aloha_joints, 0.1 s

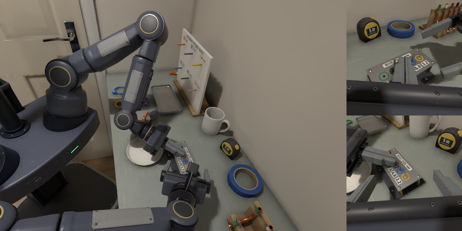R joints 0 81 40 49 3 61 86, 575 162 70, -23 85 -47, 96 27 0, 110. L joints 27 51 24 131 7 -76 140, 528 218 57, 94 11 -32, 12 -99 0, 0. Torso joints 465. Camera 645 -166 591, -29 68 -67, 88 47 9
[0.469, 0.896, 0.428, 2.288, 0.119, -1.328, 2.442, 0.00, 0.007, 1.421, 0.704, 0.855, 0.046, 1.067, 1.500, 1.00, 0.465]

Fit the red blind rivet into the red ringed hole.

[0.470, 0.897, 0.427, 2.287, 0.120, -1.326, 2.442, 0.08, 0.007, 1.421, 0.704, 0.855, 0.046, 1.067, 1.500, 1.00, 0.465]
